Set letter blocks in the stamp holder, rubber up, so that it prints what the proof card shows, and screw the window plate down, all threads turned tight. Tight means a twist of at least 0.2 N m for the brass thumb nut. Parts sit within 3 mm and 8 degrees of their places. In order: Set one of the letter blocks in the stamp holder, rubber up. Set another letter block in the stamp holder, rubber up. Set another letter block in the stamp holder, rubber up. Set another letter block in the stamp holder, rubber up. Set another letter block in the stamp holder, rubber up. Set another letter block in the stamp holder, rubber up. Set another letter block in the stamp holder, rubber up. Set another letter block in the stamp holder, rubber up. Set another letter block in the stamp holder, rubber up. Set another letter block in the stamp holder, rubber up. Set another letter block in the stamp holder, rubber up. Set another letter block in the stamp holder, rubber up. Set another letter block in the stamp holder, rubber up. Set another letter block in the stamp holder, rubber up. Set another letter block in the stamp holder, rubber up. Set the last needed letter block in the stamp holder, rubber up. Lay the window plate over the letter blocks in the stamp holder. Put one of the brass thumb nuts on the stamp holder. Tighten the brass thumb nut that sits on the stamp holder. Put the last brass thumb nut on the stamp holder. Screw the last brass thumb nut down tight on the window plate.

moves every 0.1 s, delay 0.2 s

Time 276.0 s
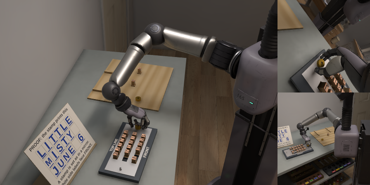C537 R503721494500600500600500509031t513517605i520561605m505562605r492534555e519644538

R503499499500435500500
R503499500500440500500
R503499501500460500500
R502499500500481500500
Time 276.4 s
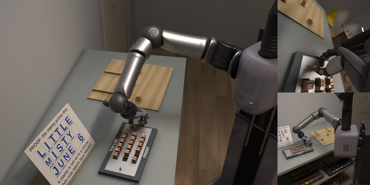C537 R503721493500600500562500579031t513517605i520561605m505562605r492534555e518641530

hold
hold
hold
Re499508505
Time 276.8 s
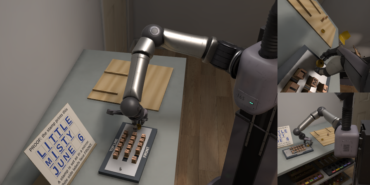C537 R503721493500600500539500592031t513517605i520561605m505562605r492534555e518640529

Re499516512
Re499522515
Re499524513
Re500522512
